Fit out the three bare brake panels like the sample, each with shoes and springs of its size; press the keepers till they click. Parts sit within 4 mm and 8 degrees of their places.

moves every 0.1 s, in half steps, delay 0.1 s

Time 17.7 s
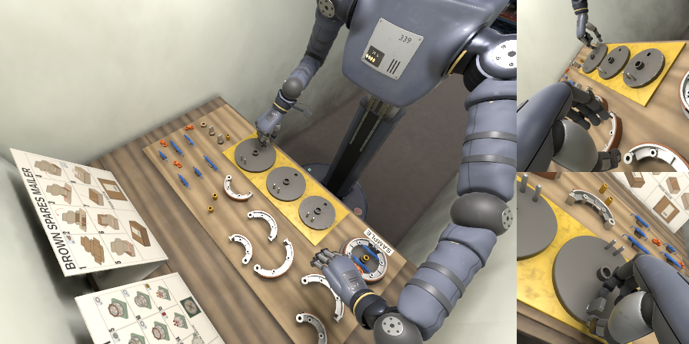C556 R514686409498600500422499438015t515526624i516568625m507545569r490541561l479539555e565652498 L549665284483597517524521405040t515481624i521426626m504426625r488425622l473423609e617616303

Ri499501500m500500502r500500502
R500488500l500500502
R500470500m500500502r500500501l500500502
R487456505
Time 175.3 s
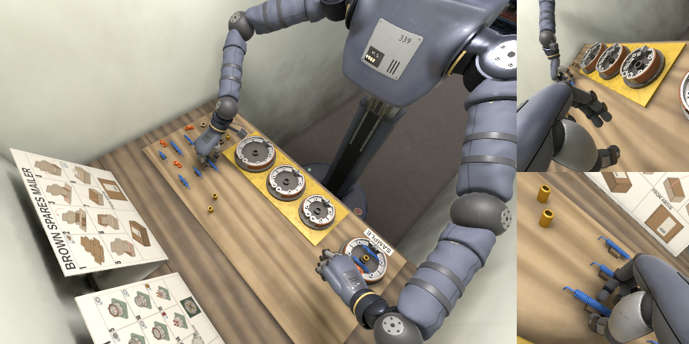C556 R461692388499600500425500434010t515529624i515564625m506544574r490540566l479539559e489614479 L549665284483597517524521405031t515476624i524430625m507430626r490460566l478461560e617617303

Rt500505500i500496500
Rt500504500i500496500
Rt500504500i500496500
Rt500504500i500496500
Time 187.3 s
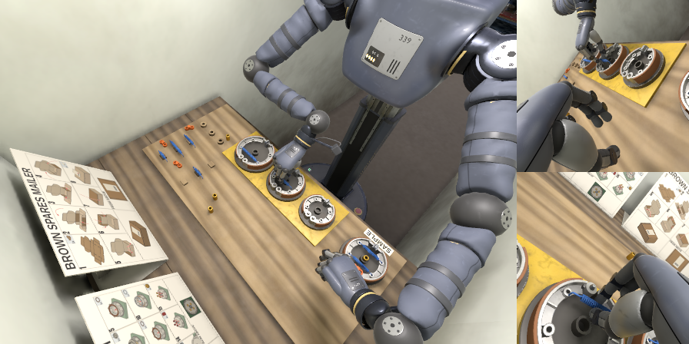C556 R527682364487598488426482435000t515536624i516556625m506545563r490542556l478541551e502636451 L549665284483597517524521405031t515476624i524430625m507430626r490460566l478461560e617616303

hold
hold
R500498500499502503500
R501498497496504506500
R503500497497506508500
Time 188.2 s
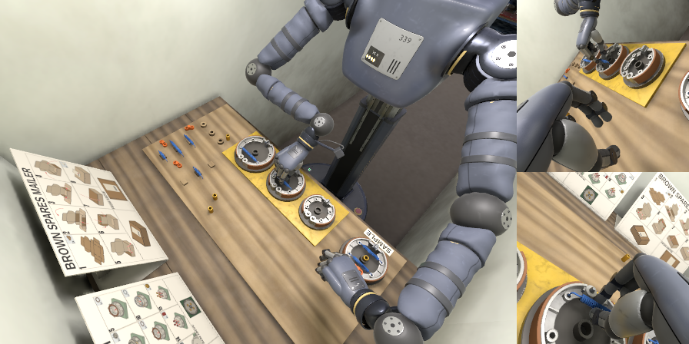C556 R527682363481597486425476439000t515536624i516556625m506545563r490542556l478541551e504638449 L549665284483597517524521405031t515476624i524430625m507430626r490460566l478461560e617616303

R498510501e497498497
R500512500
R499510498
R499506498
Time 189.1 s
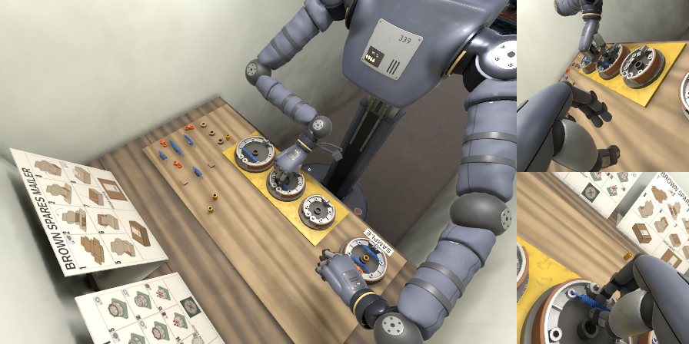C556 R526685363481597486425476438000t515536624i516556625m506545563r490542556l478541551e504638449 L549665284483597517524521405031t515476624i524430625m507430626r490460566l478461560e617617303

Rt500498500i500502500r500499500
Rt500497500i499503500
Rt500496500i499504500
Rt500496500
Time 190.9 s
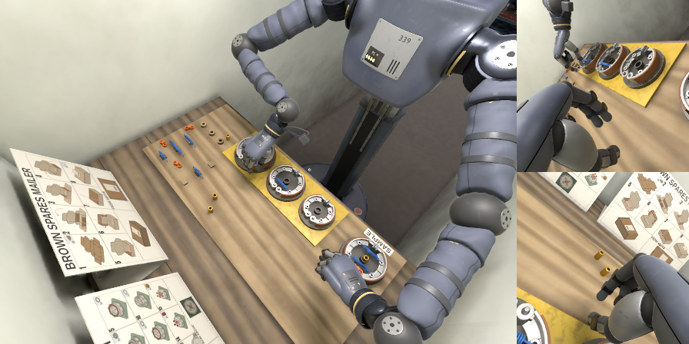C556 R499675370487599491424484437007t516530624i516563625m506543571r490540564l478539557e491623465 L549665284483597517524521405031t515476624i524430625m507430626r490460566l478461560e617617303

R396500526504498494500m500500502r500500501e485458543
R396498526504500494500m500500502e488462535
R398498525504500494500l500500501e489464526
R398500525504500494500m500501501e490468517
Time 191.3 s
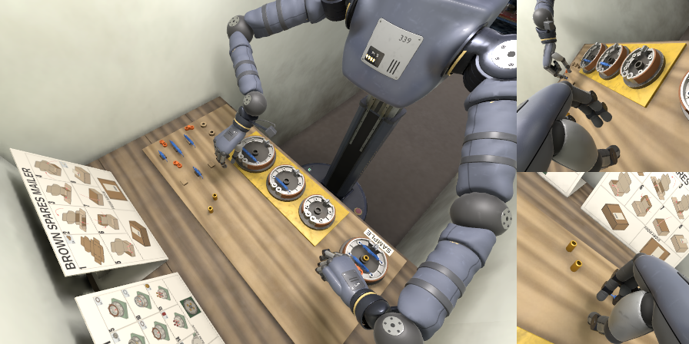C556 R477675376492600494424490436007t516530624i516563625m507543573r490540566l479539559e488613474 L549665284483597517524521405031t515476624i524430625m507430626r490460566l478461560e617616303

R398500525506500493500
R400502524506498493500
R412510522505498496500
R426522520503500497500
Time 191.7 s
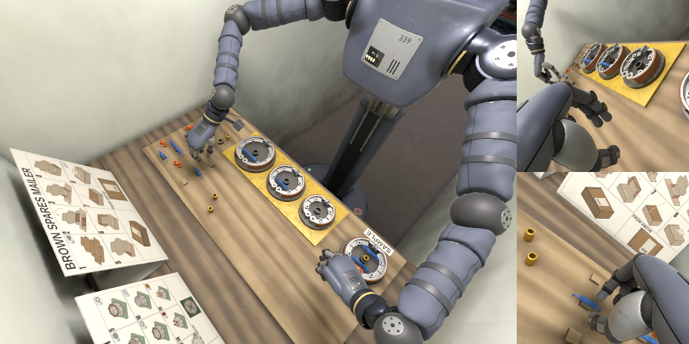C556 R455675382498600498424497435008t516530624i516563625m507544574r490540566l478539559e485607477 L549665284483597517524521405031t515476624i524430625m507430626r490460566l478461560e617616303

R455532511
R480532504502500499500
R498522501
hold
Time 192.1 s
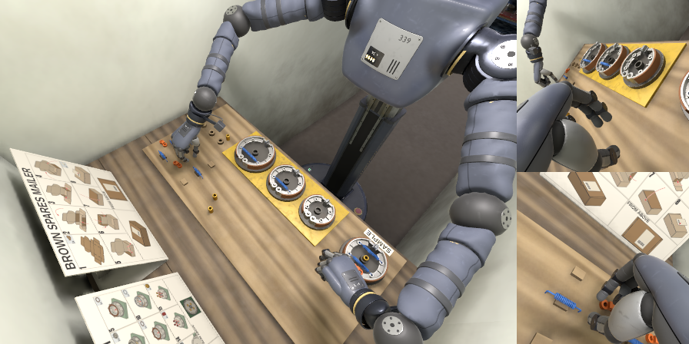C556 R444681385500600500424500435008t516530624i516563625m507544574r490540566l478539559e485608475 L549665284483597517524521405031t515476624i524430625m507430626r490460566l478461560e617617303

hold
hold
R505510491t499498500i499502500
R510522483
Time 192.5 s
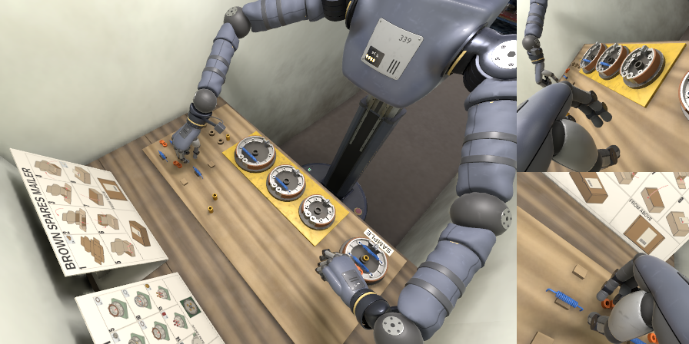C556 R445682385500600500424500435008t516530624i516563625m507544574r490540566l478539559e485608474 L549665284483597517524521405031t515476624i524430625m507430626r490460566l478461560e617616303

R512528482500498500500
R510526487i500501500
R508526493
R504524494e502506488
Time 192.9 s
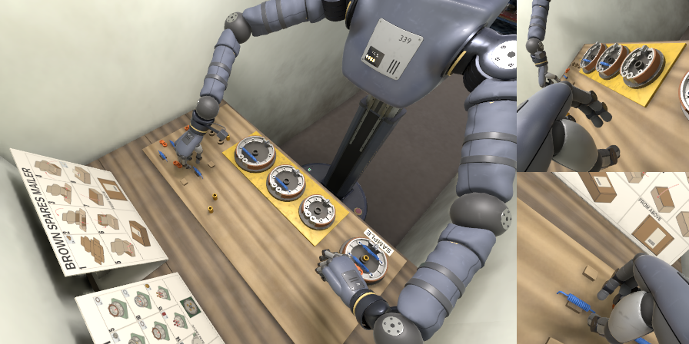C556 R447687382500600500425500434011t515528624i515564625m507544574r490540566l478539559e486611471 L549665284483597517524521405031t515476624i524430625m507430626r490460566l478461560e617616303

R501520497
R499516498
R502510499
hold
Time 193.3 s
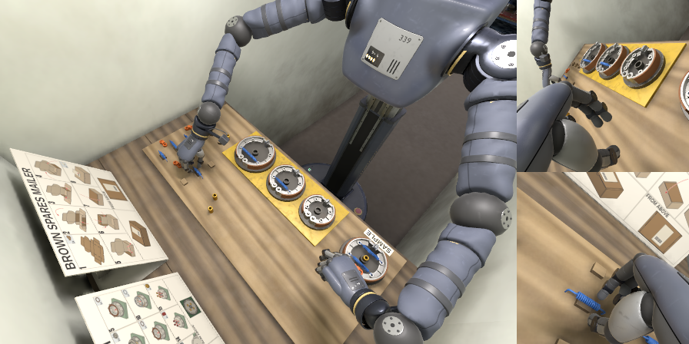C556 R447692381500600500425500434011t515529624i515564625m507544574r490540566l478539559e487613469 L549665284483597517524521405031t515476624i524430625m507430626r490460566l478461560e617616303

hold
hold
Rt500505500i500495500
hold
Rt500505500i500495500
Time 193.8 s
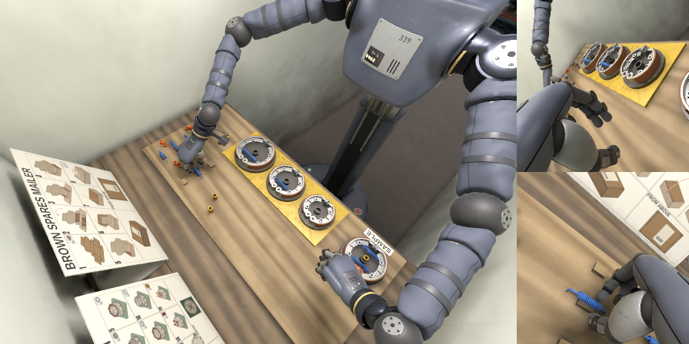C556 R447692381500600500425500434008t515530624i515562626m507544574r490540566l478539559e487613469 L549665284483597517524521405031t515476624i524430625m507430626r490460566l478461560e617616303

Rt500504500i501494500
Rt500504500i501494500
Rt500504500i500499500
Rt500501500i500498499
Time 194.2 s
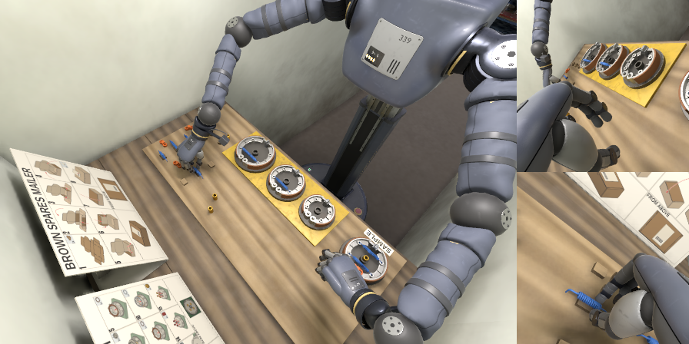C556 R447692381500600500425500434001t515535625i516558626m507544574r490540566l478539559e487613469 L549665284483597517524521405031t515476624i524430625m507430626r490460566l478461560e617616303

R502500499499500498500t501505498i501492497r500500499
Rt501509497i502487496m500500497r500500497l501500498
R500500500t502512496i503484495
R501490502t501510497i502488496m500500497r500500497l501500497
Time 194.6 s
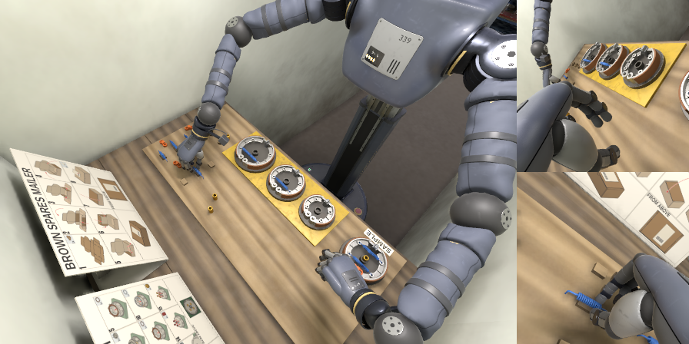C556 R447692381500600500425500434000t515536624i516556626m507544573r490540564l479539558e487613469 L549665284483597517524521405031t515476624i524430625m507430626r490460566l478461560e617616303

R501472502t501506498i501492498m500500497r500500497l501500497
R509448496502500499500t501506498i501495498m500500497
R524428490503500497500m500500497r500500497l500500498
R549430483504500494500i501494498m500500497r500501498l500501498
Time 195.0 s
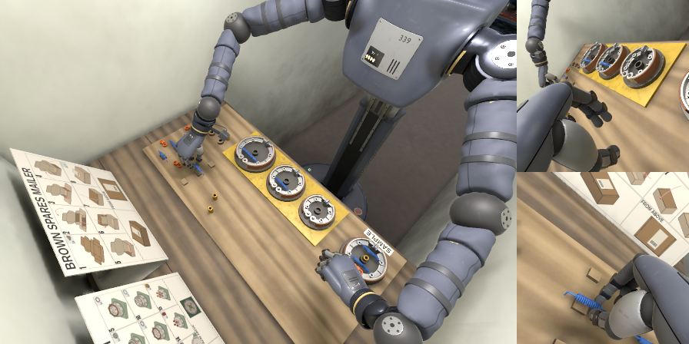C556 R449684380501600501425501434000t515535624i516556626m507544569r490540561l479539555e486611471 L549665284483597517524521405031t515476624i524430625m507430626r490460566l478461560e617616303

R573446473506500493500m500500497
R589468469508500493500t501507498i501492497r500501499e495494476
R596484466506500493500t501509498i501490497m500500498r500501498l500501498e496502469
R601494467506500493500t501510497i501489496m500501498e500510461
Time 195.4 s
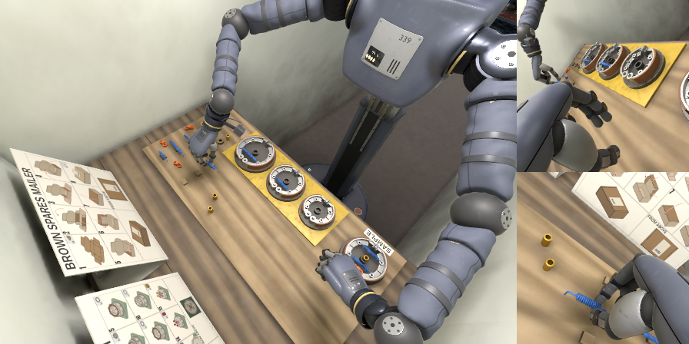C556 R465674375506600505425507434000t515536624i516556626m507544566r490541559l479540554e484607469 L549665284483597517524521405031t515476624i524430625m507430626r490460566l478461560e617616303

R601498467506500493500t502512496i502488496m500501498r500501498
R598498466506500493500t501510496i502490496m500501498l500501499
R598500466506500493500t501509497i502491497r499501499l500501499
R598500466506500493500t501507498i501492498r499501499
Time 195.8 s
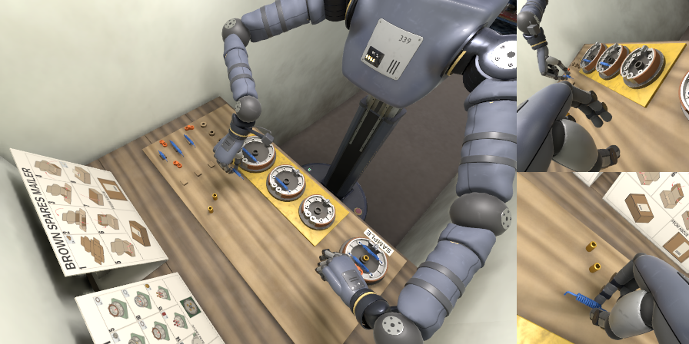C556 R486674367510599509425513435000t515536624i516556626m507545563r490542557l478541552e485611460 L549665284483597517524521405031t515476624i524430625m507430626r490460566l478461560e617617303

R601500467506500493500t501506499i501495499m500499501e514518438
R601500467506502493500i500494498m500499502r500500501l501499501e517516433
R599500467506502493500e522518431
R599500467507500491500t501506498
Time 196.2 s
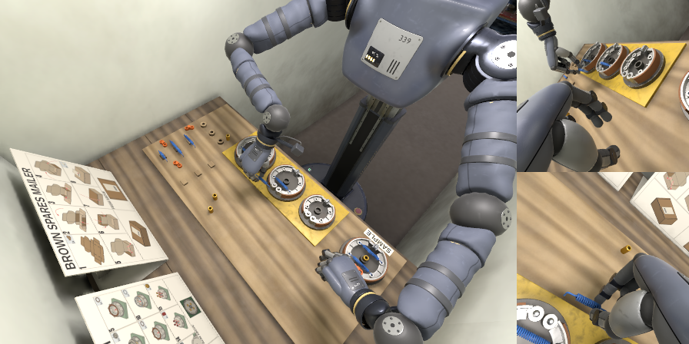C556 R508674360515598512425519436000t515535624i516556626m507544564r490542557l478541552e488615447 L549665284483597517524521405031t515476624i524430625m507430626r490460566l478461560e617617303

R598500466505500491500m500500501r500500501l500500501
R598500466506500493500
R601500467506500493500
R601500467506500493500e547514430
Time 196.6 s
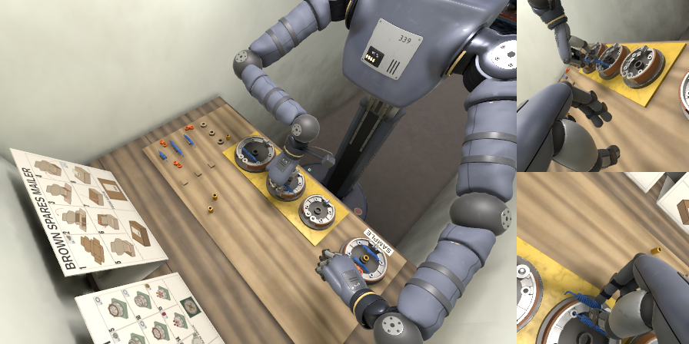C556 R529674352520596517427526437000t515536624i516556626m507544565r490542558l478541553e495620432 L549665284483597517524521405031t515476624i524430625m507430626r490460566l478461560e617617303

R599504467506500493500e552512430
R591510468504500494500e553514438
R580522473504500494500
R557528480
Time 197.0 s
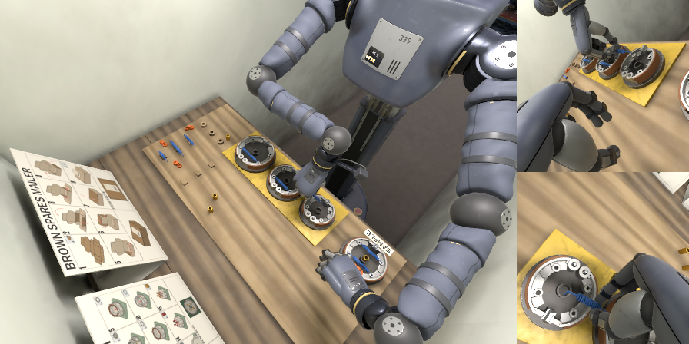C556 R550675345525595521428532439000t515536624i516556626m507544566r490542558l478541553e506623417 L549665284483597517524521405031t515476624i524430625m507430626r490460566l478461560e617617303

R529534491501500497500
R508530499
hold
hold
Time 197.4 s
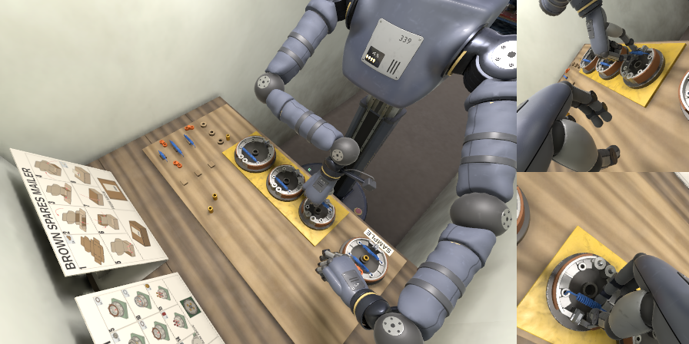C556 R556682343526594522428534439000t515536624i516556626m507544566r490542558l478541553e512627413 L549665284483597517524521405031t515476624i524430625m507430626r490460566l478461560e617617303

R500500500
hold
R500500500498502501500
R498500501494504502500
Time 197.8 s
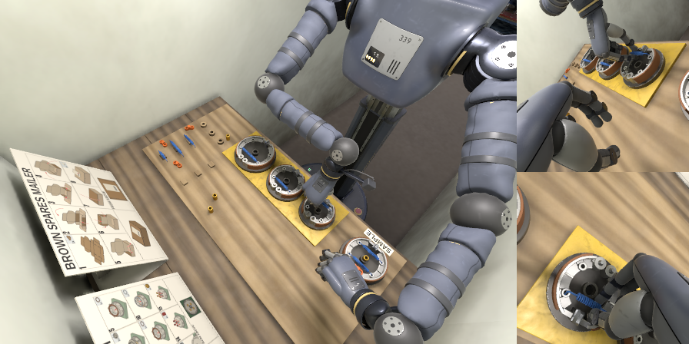C556 R556682343526594521428534439000t515536624i516556626m507544566r490542558l478541553e512627413 L549665284483597517524521405031t515476624i524430625m507430626r490460566l478461560e617617303

R499502503491506504500
R499502503491506504500
R499502503493504503500
R498504501
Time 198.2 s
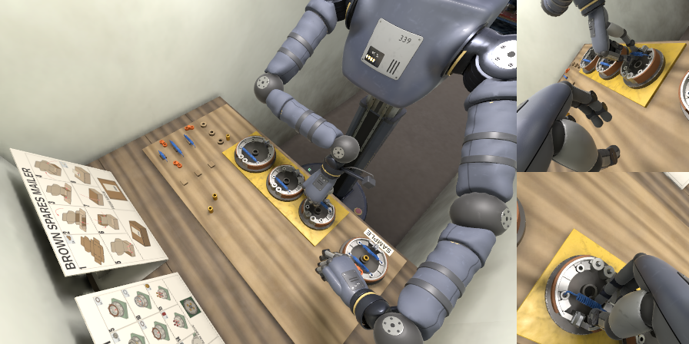C556 R556682343525596515425529440000t515536624i516556626m507544566r490542558l478541553e512628415 L549665284483597517524521405031t515476624i524430625m507430626r490460566l478461560e617617303

R501504502
R501504502
R501506502
R501506502
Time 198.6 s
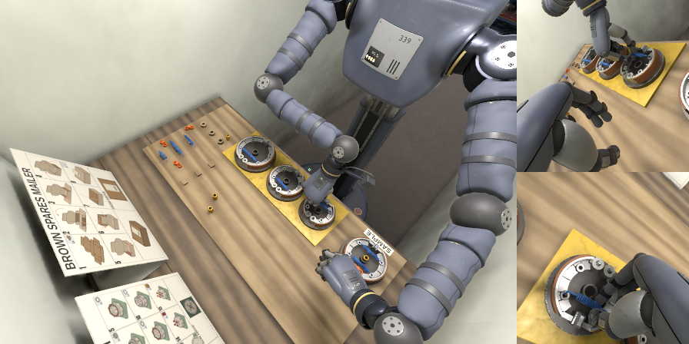C556 R556683343525596514425528440000t515536624i516556626m507544566r490542558l478541553e512629415 L549665284483597517524521405031t515476624i524430625m507430626r490460566l478461560e617617303

R501504502
hold
hold
hold
R501500502497502503500
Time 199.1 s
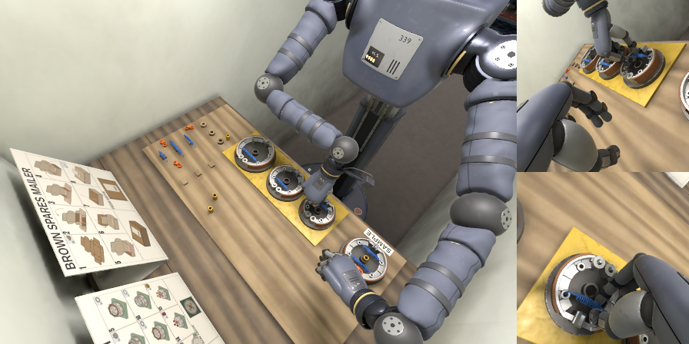C556 R556684344525596514425528440000t515536624i516556626m507544566r490542558l478541553e512629416 L549665284483597517524521405031t515476624i524430625m507430626r490460566l478461560e617617303

R501500504494502507500
R503500503491500506500
R503502501
R501504502
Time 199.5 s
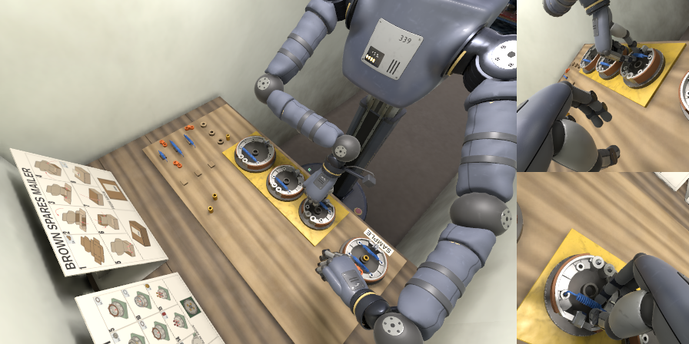C556 R556684344521597510424523440000t515535624i516556626m507544566r490542558l478541553e512630416 L549665284483597517524521405031t515476624i524430625m507430626r490460566l478461560e617617303

hold
R500502500
hold
hold
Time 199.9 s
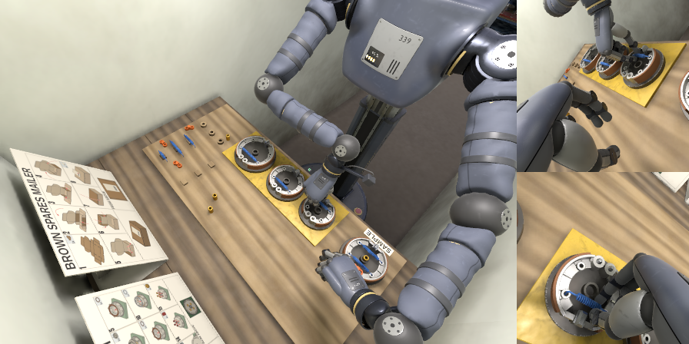C556 R556685344521597509424523439000t515535624i516556626m507544566r490542558l478541553e512630417 L549665284483597517524521405031t515476624i524430625m507430626r490460566l478461560e617617303

hold
Rt500503499i500497499
Rt501500500i500499500
Rt500498500i500501500
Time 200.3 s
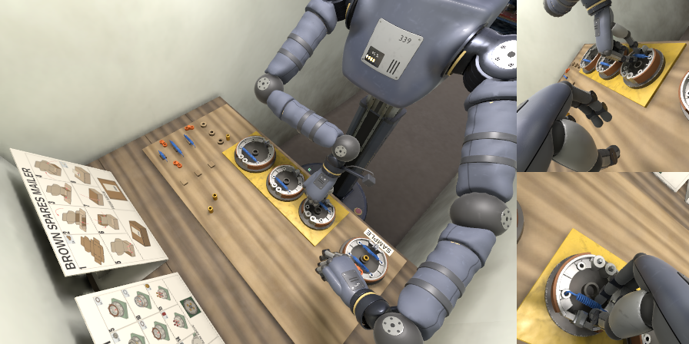C556 R556685344521597509424523439000t515535624i516557626m507544566r490542558l478541553e512630417 L549665284483597517524521405031t515476624i524430625m507430626r490460566l478461560e617617303

Rt500497500i500503500
R501500502t500496500i500504500
Rt500496500i499504500
Rt500499500i499505500m500500502r500500502l500500502
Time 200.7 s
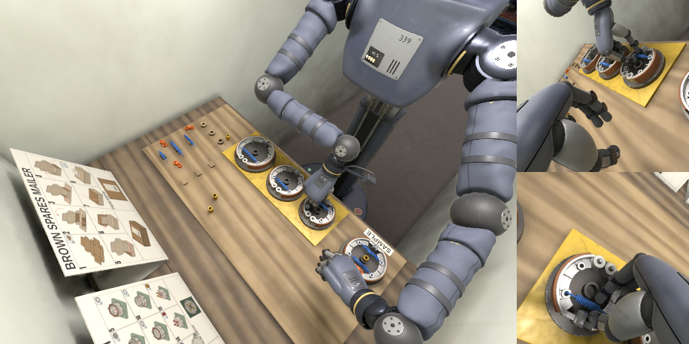C556 R556685344521597509424523439005t515532624i516559626m507545566r490542558l478541553e512630417 L549665284483597517524521405031t515476624i524430625m507430626r490460566l478461560e617617303

R500500500
Ri500502500m500498504r500499504
Rm500498504r500498503l500500502
Rm500499503r500499503
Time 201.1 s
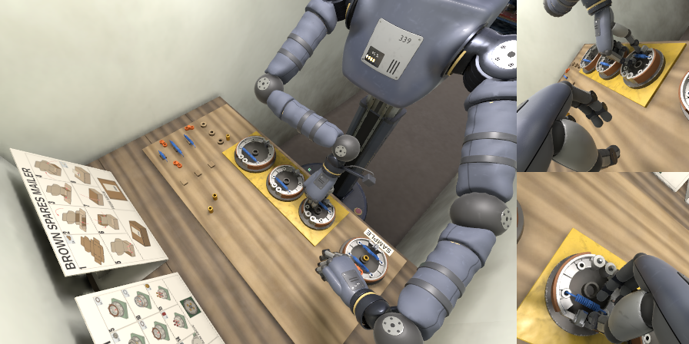C556 R556685344521597510424523439007t515531624i515563626m507543569r490541561l478541555e512630417 L549665284483597517524521405031t515476624i524430625m507430626r490460566l478461560e617617303

hold
R500488500i500500499m500501501l500499501
R500468500e492484490
R482456509501500502500m499501502r500500501
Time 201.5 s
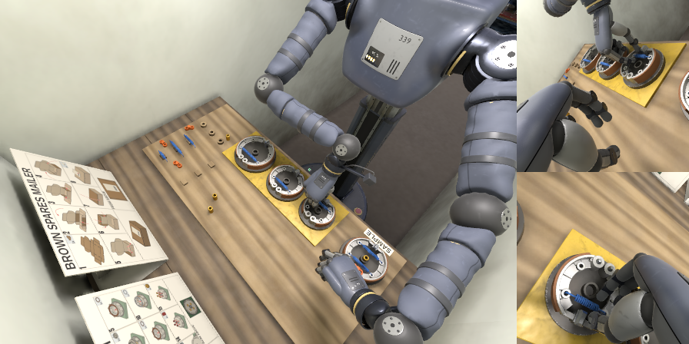C556 R556683344521597509424523440007t515531624i515563625m507543571r490541564l478541557e512630417 L549665284483597517524521405031t515476624i524430625m507430626r490460566l478461560e617617303

R453458523499500503500r500500502l501500501
R423472539499498503500m500500502
R407488547500498504500l501500501e437476568
R399496550498498505500m500500501l500500501e438474578
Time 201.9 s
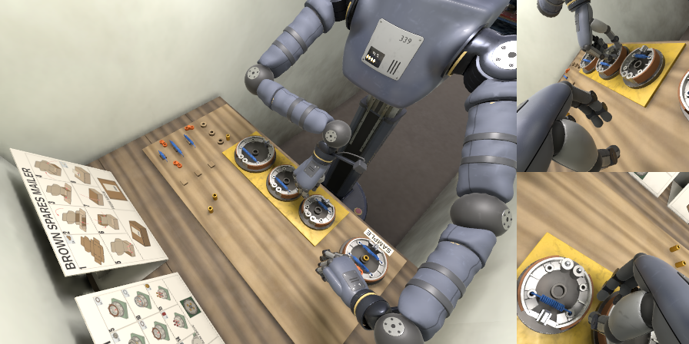C556 R544676350519598509424521439007t515531624i515563625m506544573r490541565l478540558e504626422 L549665284483597517524521405031t515476624i524430625m507430626r490460566l478461560e617617303

R399498550l500499501e445474584
R401500550500500504500e452474586
R401500550498500505500e458472585
R399500549498500505500l501500501e464470587
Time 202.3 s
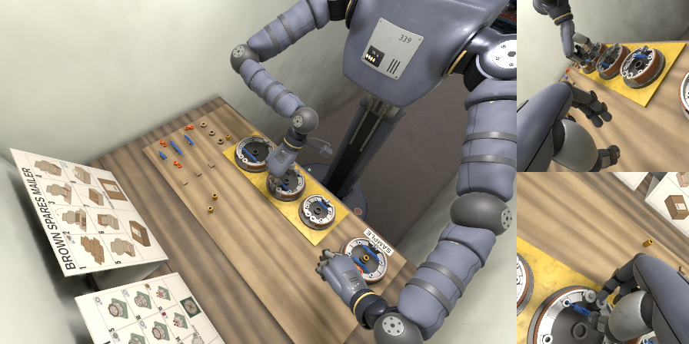C556 R523675361516598508423517438007t515531624i515563625m506544574r490541566l478539559e492620440 L549665284483597517524521405031t515476624i524430625m507430626r490460566l478461560e617616303

R399498550498498505500e471468585
R399498550e477468584
R399500550497500503500e483468582
R399500549498500505500e489468575
